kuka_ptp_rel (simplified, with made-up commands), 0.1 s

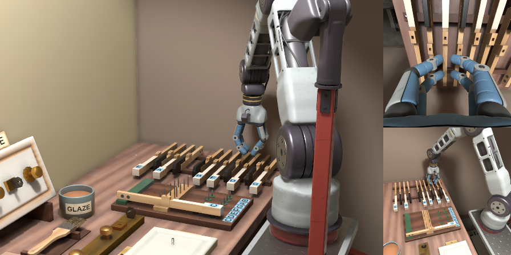R joints 59 34 105 1 42 -63, 577 -469 75, 0 1 -100, 100 6 1, 13, tips 18 -14 147, 18 14 146, -18 14 147, -18 -14 147. Torso joints 370. Camera 11 1376 708, 37 -89 -28, -92 -39 1

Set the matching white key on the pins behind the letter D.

PTP_REL {A1 0.16, A2 0.37, A3 -0.21, A4 0.01, A5 -0.18, A6 0.31}
GRIP(13.1)
